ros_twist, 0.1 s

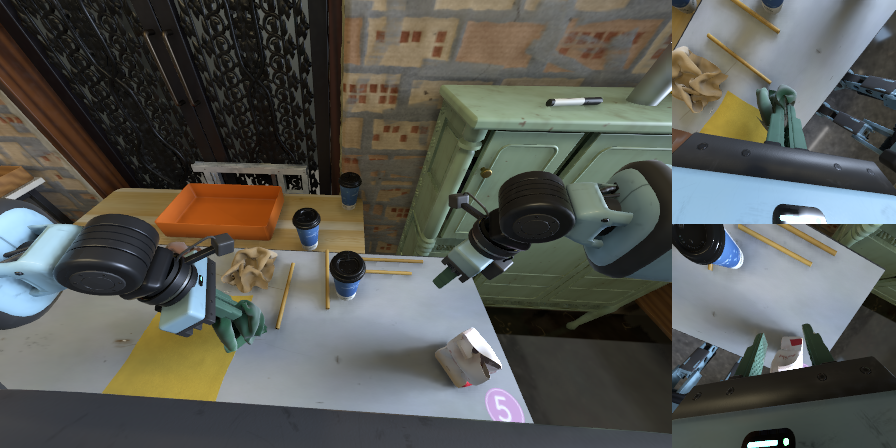R 423 -212 235, 14 11 -98, 61 -79 0, 51. L 329 202 227, 12 -30 -95, -92 -40 1, 3. Base. Head 3 45. Camera 162 4 628, 71 4 -71, 5 -100 0

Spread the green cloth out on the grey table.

right_twist: {linear: {x: 0.000, y: 0.000, z: 0.000}, angular: {x: 0.00, y: 0.00, z: 0.00}}
right_gripper: {position: 0.051}
left_twist: {linear: {x: 0.045, y: -0.070, z: 0.116}, angular: {x: -0.40, y: -0.18, z: -0.07}}
left_gripper: {position: 0.000}
cmd_vel: {linear: {x: 0.000, y: 0.000}, angular: {z: 0.00}}
head: {pan: 0.00, tilt: 0.00}
